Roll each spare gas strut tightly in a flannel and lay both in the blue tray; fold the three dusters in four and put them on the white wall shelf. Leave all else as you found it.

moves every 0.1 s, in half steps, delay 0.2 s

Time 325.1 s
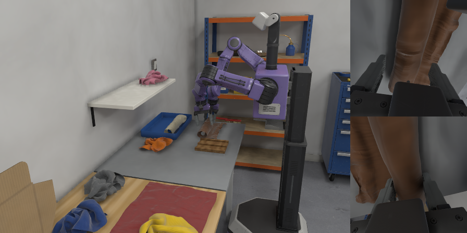C519 R553678738487599504405486529051e595551760 L542671705517598495594482472081e542576636

R502500501510500526500e500482471 L504508499492500473493
R506500500513500536500 L505514496489500464500
R508502498514500540500 L507518496490500459500
R508500498513500542500 L511520497489500457495
R505500496511498545500 L515520500487500458500
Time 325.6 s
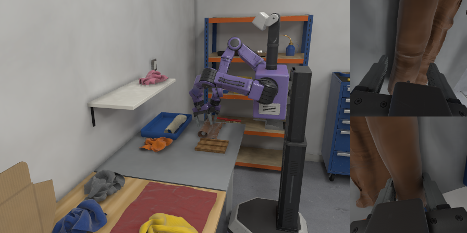C519 R554678738475596509408474528051e596551762 L543672706529595491591470472074e542582637

R503498497506498534500 L513514500491500469500
R499498496
hold
hold
hold
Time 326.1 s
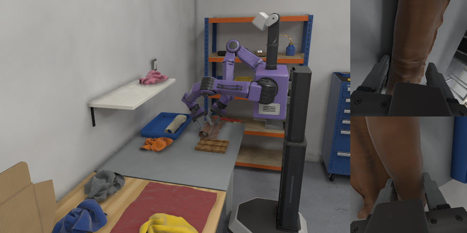C519 R555678738452586515417450525051e596557768 L545675705552584485581446476069e542593642

hold
hold
L503508497
L507514496500500500494
L507514496
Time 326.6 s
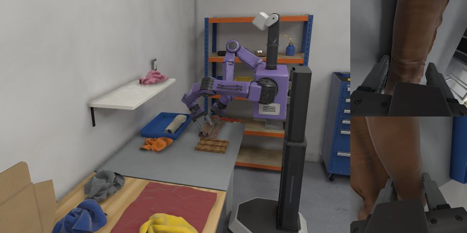C519 R555678738451586515418449525051e595557768 L545676705552584485580446476069e542593642

L506508498500500500494
hold
L502500499500500500494
hold
L502498499500502500494
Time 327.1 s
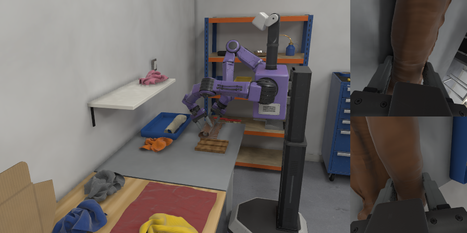C519 R555678738451586515417449524051e595557768 L546678705552584485580446476057e542594642

hold
L502498499499502498494
hold
hold
R500500500501502502500
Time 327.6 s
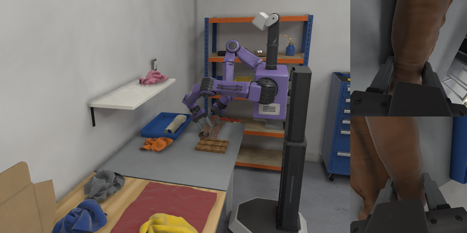C519 R555678738451586515417449524051e595557768 L546678705552584484581446476052e542594642

hold
hold
hold
hold
hold
hold
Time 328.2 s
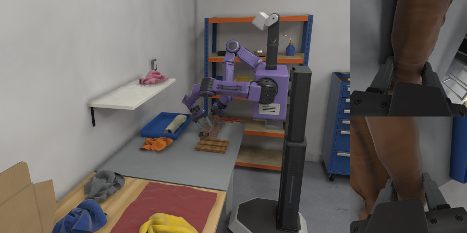C519 R555678738451586515418449525051e595557768 L546678705552584484581446476052e542594642

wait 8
R500494500501500502510
R504488499500500500521
R511478497498500494500
R515472495496500487505 L502498499501500502500
R514474498493500477500 L502500499505500515500
R512478498490500467505 L504500499509500529500
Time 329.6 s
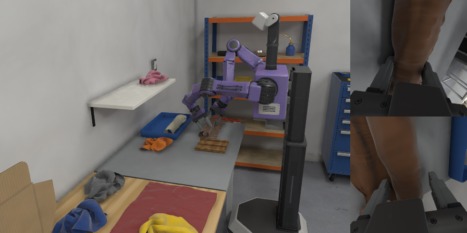C519 R556676738452587515417450525077e596556768 L546678705552584484580445476052e542594642

R508482500488502462500 L504500499512500538500e495446470
R501482498488502462500e512454436 L502500499515500542500
R495486497487502464500 L502500499515500543500
R493494496486500462500 L500500500513500544500
R498500499485500458500 L500500500514500546500
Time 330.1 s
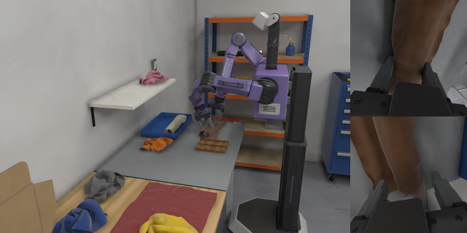C519 R558671737474596509408473528082e601544757 L547678704532594490590466472052e541586639

R501504502485498457500 L501500502514500546500
R501502502485498457500 L502500499514500546500e527436515
R499502498487500456497 L502500499513500544500
R499502498487500456497 L501500498513500544500
R499504498487500456500 L499500498514500546500
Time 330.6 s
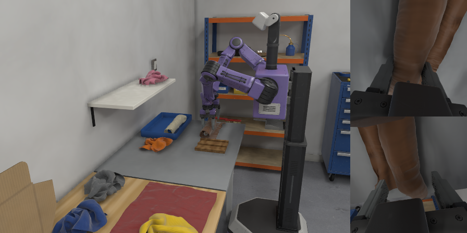C519 R557671738503600499404503529081e601553770 L547678704499600500596501471052e545572638

R498504501487500458500 L501500498514500546500
R498504501487500458500 L501500498514500546500e570452565
R498504501487500458500 L501500498513498544500e554476555
R498504499488500460500 L501500498513498544500e537496545
R498504499491500469500 L500500500512500534500
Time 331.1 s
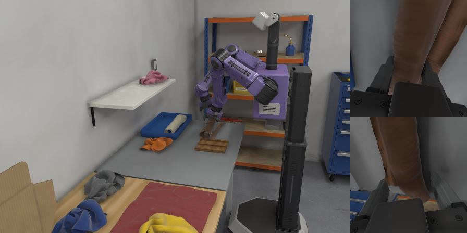C519 R557672738534593490411536527079e594564774 L548677704467594510590534472052e557559649

R499502498
hold
hold
hold
hold
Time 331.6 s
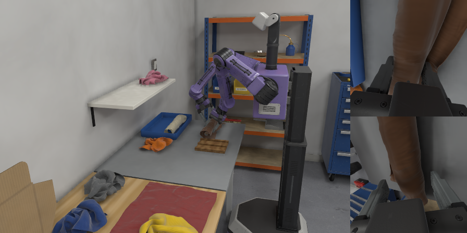C519 R556672737549586485418551525079e589572772 L549677704451586515582551474052e562558655

hold
hold
R499500502
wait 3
R506512498500500500495
R513522496
R517532495500500500494
R517530495
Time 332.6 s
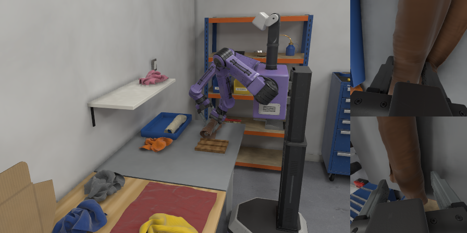C519 R556672738549586486418551525074e589572772 L548677704451586515582551474052e562558655

R513522496
hold
R502504499
R500502500500500500494
hold
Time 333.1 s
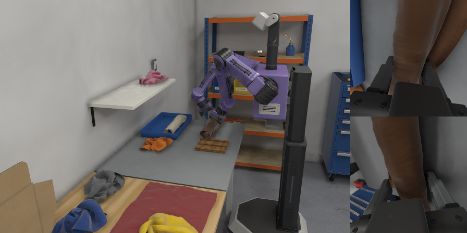C519 R560678737549586486418551525068e588574772 L548677704451586515582551474052e562558655

R500500500500500500494
hold
R500500500500500500494
hold
R500500500500500500494
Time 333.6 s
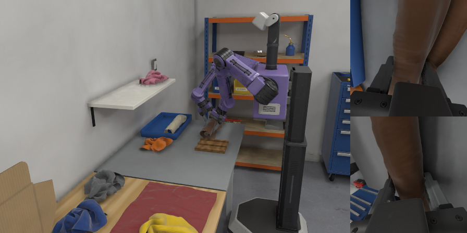C519 R560678737549586486418551525056e588574772 L548677704451586515582551474052e562558655

hold
R500498500500500500494
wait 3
L500496500500498500510e491502492
L504488499500498500520e487500485
L510480497498498494500e486492475
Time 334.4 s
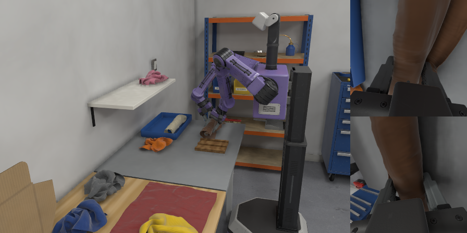C519 R560678737549586486418551525052e588574772 L548677704451586515582551474052e562558655

R498500501501500502500 L515472495497500489505
R496500501504500513500 L510474497494500479500
R494500502509500529500 L504478499491500471505
R490500503512500538500 L494482502490500467500
R489500503513500544500 L492484502490500466500
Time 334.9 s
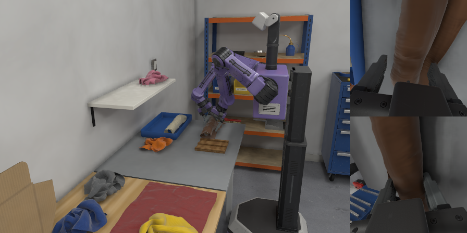C519 R559678737548587486417550525052e588573772 L550673703456589513585546474077e560556650

R487500504513502544500e530450501 L490490503491500463500
R489500503513502544500 L489496503491500463500
R488500502513502544500 L485500505491500463500
R488500502514500546500 L485502505489500464497
R486500502514500546500 L485502505489500464497
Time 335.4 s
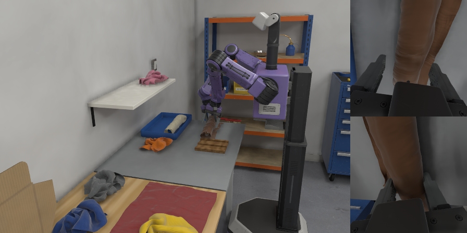C519 R558678737520598495406521528052e594563773 L549670704479598506593522472082e551560639

R489500503513500544500 L487502504490502466500
R489500503512502538500e493442394 L489502503491500469500
R490500503509502531500 L490502503492500475500
R489498503506502527500e491466381 L492502502494500479500
R497502503507500523500e494480410 L492502502494500481500
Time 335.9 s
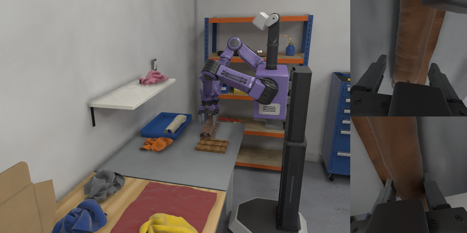C519 R555678738488599504405487528052e595550758 L546671705505600499595495471079e544571635

R501502502508500525500 L490502503493500477500
R499502502510500533500 L487502506492500473500
R490500503510500541500 L488502508490500467500
R485498505511500545500 L488502508490500467500
R484498503508500533500 L491502505493500477500
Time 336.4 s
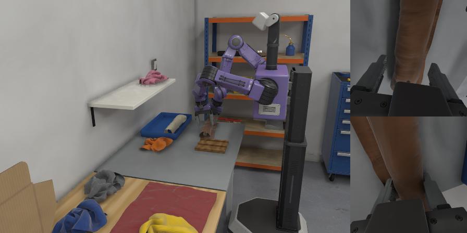C519 R555678738469595511409468527052e595547751 L544671705521598494593478472079e542578636

R487498500504502520500 L494502500
hold
hold
R500500500
hold
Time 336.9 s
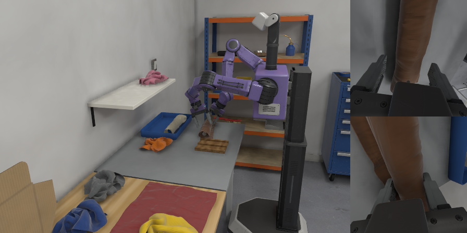C519 R553678739451586515418449525052e594555763 L542672706536593489589463473079e541584639

hold
hold
L502506499497500490500
L504512499495500483497
L506516498493500477500
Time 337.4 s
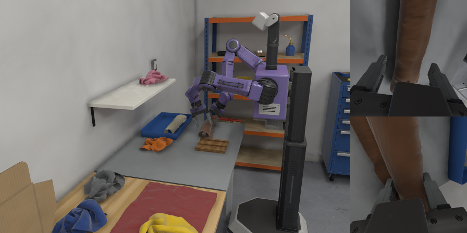C519 R553678739451586515418449525052e594555763 L542672706535593489589463473079e542584639

L506516498493500477496
L508516498494500481500
L508518498497500489496e500534506
L510518497498500494500e499524502
L510518497
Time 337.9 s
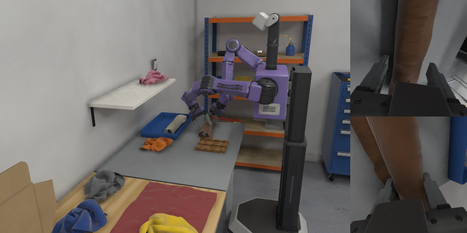C519 R553678739451586515418449525052e594555763 L543675705549586485582449475068e542591642

L508512498499500498500
hold
hold
L500500500500500500494
hold
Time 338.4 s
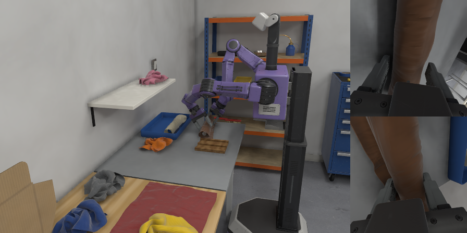C519 R553678739451586515418449525052e594555763 L545677705551585484581447475068e542595642

L500500500500500500494
hold
L500500500500500500494
hold
L500498500500500500494
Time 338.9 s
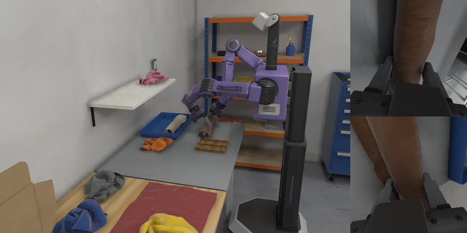C519 R553678739451586515418449525052e594555763 L545678705551585484581447475053e542595642

hold
L500498500502502499494
L502498499502502499500
hold
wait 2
R502494499500500500510
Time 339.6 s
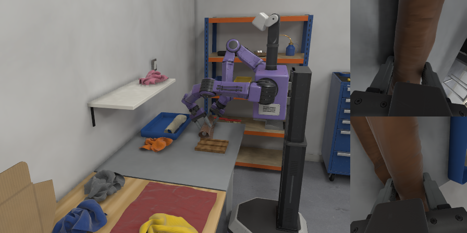C519 R553678739451586515418449525052e594555763 L545678705551585485581447476052e542594642

R506488498500500500520
R511478497498500494500
R515472493497500490505 L500500500501500502500
R515472493496500487500 L501500498505500515500
R517478493496500487505 L503500497509500529500
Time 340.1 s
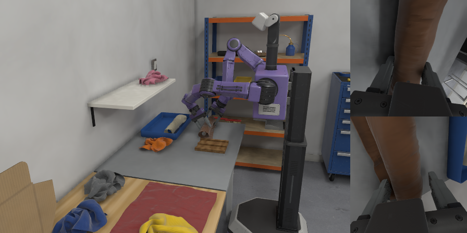C519 R554676738452586515417450525077e596553763 L545677705551585484581447475052e542594642

R515484495496500487500 L505500496512500540500
R516488497497500489500 L507500496513500544500
R512492498497500489500 L508502498513500544500
R508496498497500489500 L506502498513500544500e508438485
R506500498497500489500 L506502498513500544500
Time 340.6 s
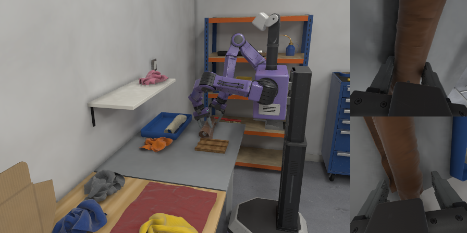C519 R557672737460591512413458526082e601546758 L546678705530595491591469473052e541586638

R506502498497500489500 L505502496514500546500
R506502498497500489500 L506502498514500546500
R506500498497500489497 L506502498514500546500
R506500498497500489497 L506502498513500544500e548436540
R506502498497500489500e499488450 L503502497513500544500
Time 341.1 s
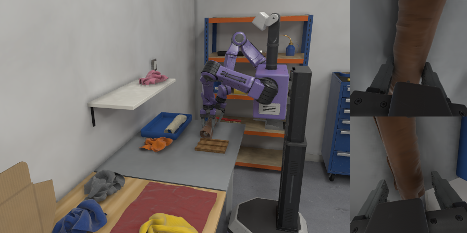C519 R559671737468594510410466527082e601542753 L547678704497600500596503471052e545572638

R506502498497500489500e500490458 L503500497513500544500
R506500498497500489500e500494473 L503502495513500544500e560460559
R506500498497500489500 L505502496513500544500e547480553
R506500498497500489500e501502516 L505502496513500542500e529500541
L504500499509500531500
